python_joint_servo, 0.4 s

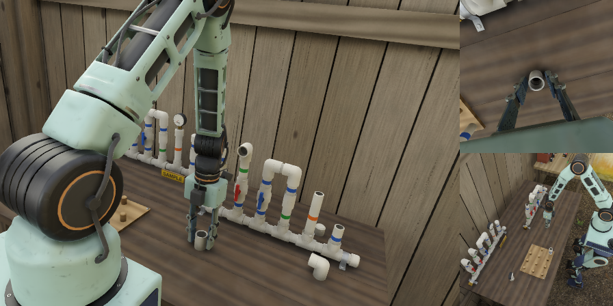R joints 6 38 8 123 -17 20 16, 420 3 33, -1 -2 -100, 0 -100 2, 46. Torso joints 394. Base. Camera -177 -302 564, 85 36 -37, 43 -89 12
arm.servo_j([0.103, 0.662, 0.139, 2.155, -0.293, 0.353, 0.284])
arm.gripper.move(0.046)
torso.move(0.394)
base.move(0.000, 0.000, 0.000)

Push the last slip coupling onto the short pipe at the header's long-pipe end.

arm.servo_j([0.121, 0.617, 0.157, 2.164, -0.282, 0.387, 0.269])
arm.gripper.move(0.021)
